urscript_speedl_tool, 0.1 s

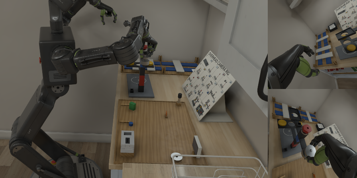R 93 500 1383, -4 100 -1, 66 3 75, 42, tips 15 17 124, 24 74 125, 6 75 125, -10 43 56, -22 42 51. L -146 420 1789, 16 99 7, -92 17 -35, 60, tips 15 -10 124, 24 -84 126, 6 -85 126, -10 -40 66, -21 -39 59. Base. Camera 1667, 3 46 89, 100 -5 0

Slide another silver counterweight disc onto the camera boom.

speedl(in_tool([0.003, -0.002, 0.025, 0.00, 0.00, 0.00]), a=5) # right
rq_move(182) # right
set_thumb([0.000, 0.000, 0.000]) # right
set_index([0.000, 0.000, 0.000]) # right
set_middle([0.000, 0.000, 0.000]) # right
set_ring([0.000, 0.000, 0.000]) # right
set_little([0.000, 0.000, 0.000]) # right
speedl(in_tool([0.000, 0.000, 0.000, 0.00, 0.00, 0.00]), a=5) # left
rq_move(97) # left
set_thumb([0.000, 0.000, 0.000]) # left
set_index([0.000, 0.000, 0.000]) # left
set_middle([0.000, 0.000, 0.000]) # left
set_ring([0.000, 0.000, 0.000]) # left
set_little([0.000, 0.000, 0.000]) # left
set_base([0.000, 0.000, 0.00])
